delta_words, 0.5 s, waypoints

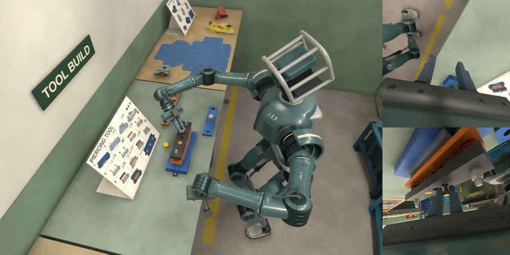R -66 981 882, 48 70 -53, 74 0 68, 12. L 22 979 500, -1 97 26, -100 0 -4, 42. Base. Camera 1122, -1 74 67, 100 2 0

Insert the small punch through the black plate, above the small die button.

R down 5 tipaway 0 close 12 L right 0 B500500500
